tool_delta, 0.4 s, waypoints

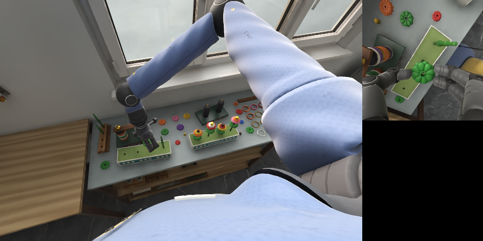R -185 753 375, -1 100 0, 64 0 -77, 46, tips 0 -35 159, 15 33 160, -15 34 160. Base. Head -15 55. Camera 1652, 0 82 57, 100 0 0

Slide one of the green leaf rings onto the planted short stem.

R501500516500500500496t500502499i500499500m500498500 B500500500 E501500
